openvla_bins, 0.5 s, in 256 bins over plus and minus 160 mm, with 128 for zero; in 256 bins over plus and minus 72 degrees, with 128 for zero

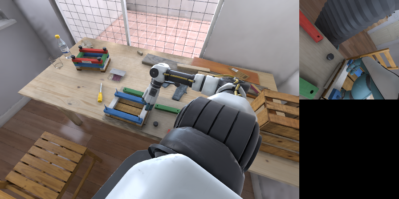R 1 26 786, -21 39 90, -32 84 -44, 49, tips 15 15 124, 24 79 125, 6 78 125, -10 40 65, -21 39 60. Base. Head -51 54. Camera 793, 0 -59 -81

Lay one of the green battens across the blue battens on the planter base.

205 129 162 119 121 129 129 128 128 128 128 128 128 128 128 128 128 128 128 128 128 128 128 128 128 128 128
